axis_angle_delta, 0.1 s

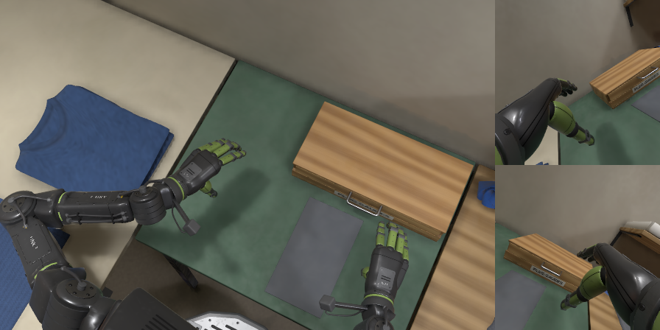R 448 -235 1030, 51 21 -83, 85 3 53, 96, tips 15 -12 123, 21 101 126, 4 106 125, -13 106 121, -27 101 104. L 459 137 1038, 42 -28 -86, -86 17 -48, 96, tips 15 12 123, 21 -106 124, 4 -106 126, -12 -107 121, -28 -105 102. Base. Camera 84 -174 2371, 29 19 -94, 45 -89 -4

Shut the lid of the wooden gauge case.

right position: -0.1 -0.2 0.3; rotation: 0.39 0.28 0.88 0.5; thumb: 0.0 0.0 0.0; index: 0.0 0.3 -0.1; middle: 0.0 0.0 0.0; ring: 0.0 0.0 0.0; little: -0.1 0.2 -0.1
left position: -0.1 0.0 0.0; rotation: 0.11 -0.02 0.99 0.4; thumb: 0.0 -0.1 0.0; index: 0.0 0.0 0.0; middle: 0.0 0.0 0.0; ring: 0.0 0.1 0.0; little: 0.0 0.0 0.0
